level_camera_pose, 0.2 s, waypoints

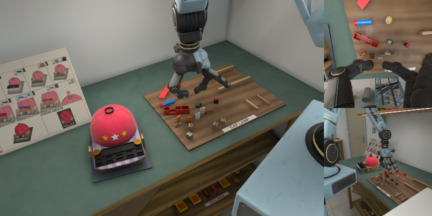R 70 539 714, 4 100 1, 93 -4 37, 20, tips 0 -23 158, 30 124 158, 0 21 160, -30 125 157. Camera 656, -4 64 77, 100 6 0
R518635428504600501593496537020t500500500i500500500m500500500r500500500

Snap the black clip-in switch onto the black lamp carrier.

R528640436506600500599494509021t500499501i500501499
